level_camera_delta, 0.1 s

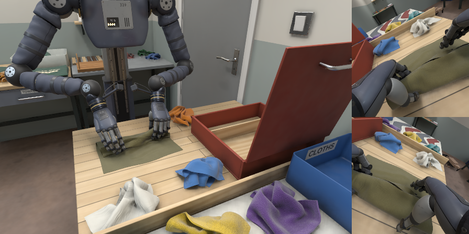R -220 472 706, 23 97 8, 41 -2 -91, 96, tips 15 -11 123, 21 105 125, 4 105 125, -13 106 121, -29 103 103. L -92 484 772, -21 97 -13, -41 4 91, 31, tips 16 -21 124, 21 -67 125, 4 -66 125, -13 -63 122, -27 -63 109. Base. Camera 1304, 0 46 89, 100 -1 0

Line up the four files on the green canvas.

R500511499t500500500i500501500m500500500r500500500l500500500 L500501500500500500498t500498500i500500500m500502499r500501500l500500500 B500500500
